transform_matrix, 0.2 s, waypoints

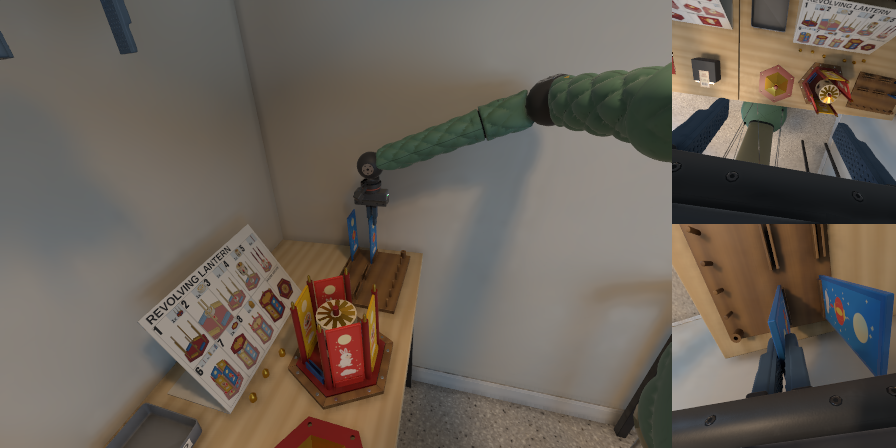R 657 -762 177, 0 0 -100, 100 3 0, 5. L 737 -65 747, 0 0 -100, 0 -100 0, 110. Base. Camera 350 162 710, 39 -79 -48, -92 -39 -9
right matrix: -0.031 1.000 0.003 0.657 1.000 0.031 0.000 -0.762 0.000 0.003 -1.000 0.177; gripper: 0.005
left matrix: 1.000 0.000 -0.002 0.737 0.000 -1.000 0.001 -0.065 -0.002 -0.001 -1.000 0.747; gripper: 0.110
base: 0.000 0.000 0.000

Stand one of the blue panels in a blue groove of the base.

right matrix: -0.031 1.000 0.003 0.657 1.000 0.031 -0.001 -0.761 -0.001 0.003 -1.000 0.205; gripper: 0.000
left matrix: 1.000 0.001 -0.003 0.738 0.001 -1.000 0.002 -0.065 -0.003 -0.003 -1.000 0.746
